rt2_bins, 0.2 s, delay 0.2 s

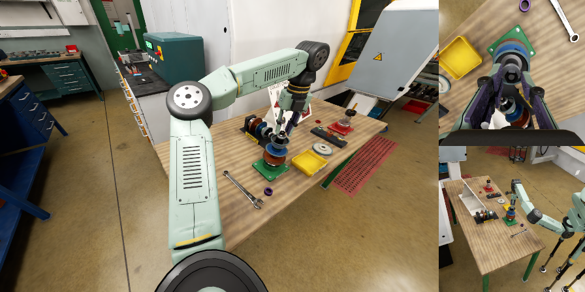R 677 -312 230, 0 0 -100, 16 99 0, 29. Base. Head -7 41. Camera 240 -10 556, 75 -9 -66, -12 -99 0

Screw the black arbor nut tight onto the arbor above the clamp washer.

0 128 128 128 128 128 135 228 128 128 128 128 128
